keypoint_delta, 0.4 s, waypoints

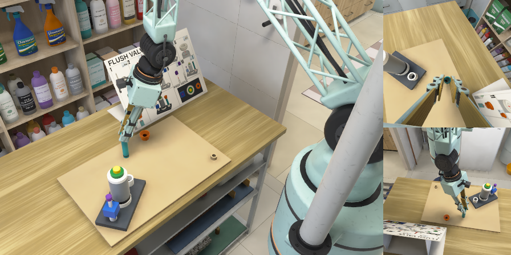R -205 820 873, -36 93 -8, -22 0 98, 20. Camera 946, 2 67 74, 100 -3 0

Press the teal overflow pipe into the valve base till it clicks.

R501484495496499518505499479
